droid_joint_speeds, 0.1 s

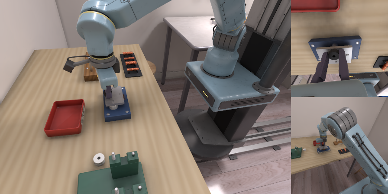R joints -40 47 -35 79 7 73 153, 619 213 63, 0 0 -100, 14 -99 0, 25. Torso joints 411. Base. Camera 609 643 384, -20 -74 -64, -97 23 4

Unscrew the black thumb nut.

[0.32, -0.06, 0.57, -0.14, -0.44, -0.06, -1.73, 0.82, 0.000, 0.000, 0.000, 0.00]
